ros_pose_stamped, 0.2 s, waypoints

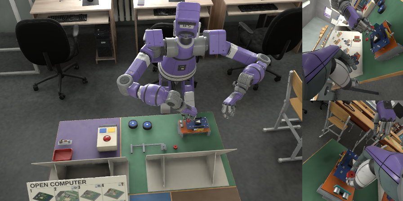R 450 -20 96, 0 0 -100, 0 100 0, 8, tips 15 30 124, 15 62 125, 7 44 63, -10 43 56. L 490 200 152, 49 1 -87, -37 91 -19, 23, tips 15 -28 124, 24 -66 126, 6 -66 125, -10 -40 66. Base. Camera 1549 -325 1363, -71 5 -70, 8 100 -1
right_pose: {position: {x: 0.4503, y: -0.0204, z: 0.0959}, orientation: {x: 0.002, y: 1.000, z: -0.001, w: 0.001}}
right_gripper: {position: 0.0079}
right_thumb: {thumb_x: 0.0152, thumb_y: 0.0300, thumb_z: 0.1240}
right_index: {index_x: 0.0154, index_y: 0.0617, index_z: 0.1247}
right_middle: {middle_x: 0.0065, middle_y: 0.0439, middle_z: 0.0632}
right_ring: {ring_x: -0.0103, ring_y: 0.0427, ring_z: 0.0564}
left_pose: {position: {x: 0.4896, y: 0.1995, z: 0.1516}, orientation: {x: -0.208, y: 0.945, z: -0.048, w: 0.247}}
left_gripper: {position: 0.0233}
left_thumb: {thumb_x: 0.0150, thumb_y: -0.0275, thumb_z: 0.1239}
left_index: {index_x: 0.0236, index_y: -0.0656, index_z: 0.1256}
left_middle: {middle_x: 0.0059, middle_y: -0.0660, middle_z: 0.1252}
left_ring: {ring_x: -0.0099, ring_y: -0.0403, ring_z: 0.0660}
base: {forward: 0.0000, left: 0.0000, turn_left: 0.000}

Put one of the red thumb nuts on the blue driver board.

right_pose: {position: {x: 0.4511, y: -0.0213, z: 0.0909}, orientation: {x: 0.002, y: 1.000, z: -0.004, w: 0.003}}
right_gripper: {position: 0.0000}
right_thumb: {thumb_x: 0.0171, thumb_y: 0.0459, thumb_z: 0.1196}
right_index: {index_x: 0.0174, index_y: 0.0470, index_z: 0.1193}
right_middle: {middle_x: 0.0064, middle_y: 0.0440, middle_z: 0.0632}
right_ring: {ring_x: -0.0102, ring_y: 0.0422, ring_z: 0.0567}
left_pose: {position: {x: 0.4898, y: 0.1997, z: 0.1514}, orientation: {x: -0.208, y: 0.945, z: -0.048, w: 0.247}}
left_gripper: {position: 0.0234}
left_thumb: {thumb_x: 0.0152, thumb_y: -0.0271, thumb_z: 0.1241}
left_index: {index_x: 0.0236, index_y: -0.0658, index_z: 0.1256}
left_middle: {middle_x: 0.0051, middle_y: -0.0654, middle_z: 0.1255}
left_ring: {ring_x: -0.0099, ring_y: -0.0403, ring_z: 0.0653}
